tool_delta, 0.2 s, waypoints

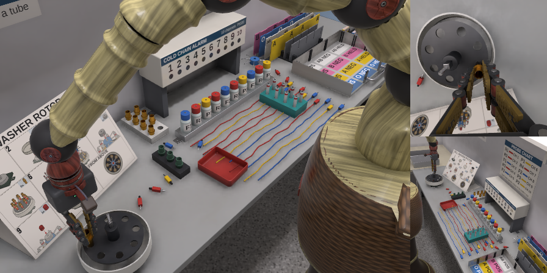R -275 743 530, 0 100 0, -71 1 -71, 15. Base. Camera 871, 0 65 76, 100 0 0

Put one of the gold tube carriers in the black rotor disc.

R500501503499499484492 B500500500
